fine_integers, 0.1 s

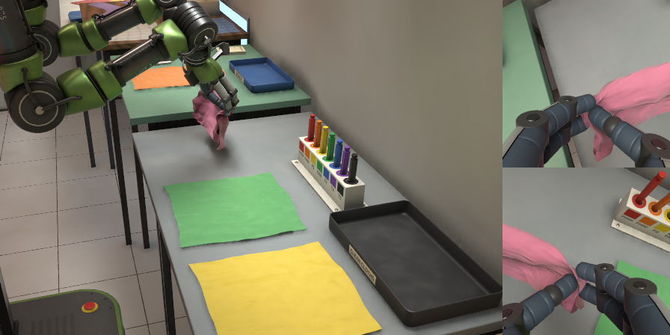R 540 -98 146, 51 0 -86, 40 -88 24, 0, tips 0 -16 144, 12 -1 145, -12 -1 146. L 546 91 145, 51 0 -86, -41 -88 -24, 0, tips 0 10 145, 12 0 146, -12 -4 146. Base. Camera 217 -1310 634, 26 85 -46, 95 -30 0
53951,-9762,14640,28253,7050,7693,0,0,-1641,14413,1151,-112,14527,-1152,-137,14578,54578,9051,14453,-28243,7186,-7756,0,0,1049,14468,1152,20,14622,-1152,-354,14613,0,0,0

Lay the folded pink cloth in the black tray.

54422,-9756,16218,27856,6803,8692,0,0,-702,14090,1152,-831,14182,-1152,-1007,14103,54922,8988,16129,-27846,7071,-8733,9,0,-150,13930,1152,1032,14115,-1151,529,14137,-4,16,2
